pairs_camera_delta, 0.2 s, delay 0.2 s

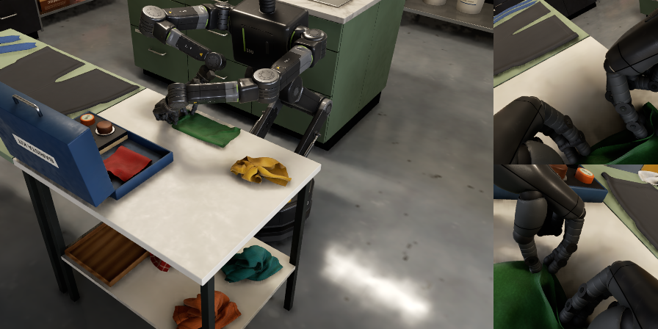R -229 -207 1934, -4 91 41, -100 -1 -9, 8, tips 16 32 124, 24 53 126, 6 58 125, -10 40 66, -21 39 59. L -283 -167 1879, 10 63 77, 77 45 -46, 7, tips 16 -35 125, 24 -56 125, 7 -56 125, -10 -40 66, -21 -39 59. Base. Camera 1044, 3 -79 -61

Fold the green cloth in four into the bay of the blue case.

R: position x=+5 y=+2 z=+3 rotation rx=+0.2 ry=+0.0 rz=-0.1 grip=-8 thumb thumb_x=-1 thumb_y=+7 thumb_z=+0 index index_x=-1 index_y=-6 index_z=-1 middle middle_x=+0 middle_y=-7 middle_z=+0 ring ring_x=+0 ring_y=+0 ring_z=+0 little little_x=-1 little_y=+0 little_z=-1 | L: position x=+3 y=+4 z=+0 rotation rx=-0.1 ry=+0.2 rz=-0.3 grip=-7 thumb thumb_x=-1 thumb_y=-9 thumb_z=+0 index index_x=+0 index_y=+9 index_z=-1 middle middle_x=+0 middle_y=+8 middle_z=+0 ring ring_x=+0 ring_y=+0 ring_z=+0 little little_x=+0 little_y=+0 little_z=+0 | base forward=+0 left=+0 turn_left=+0.0
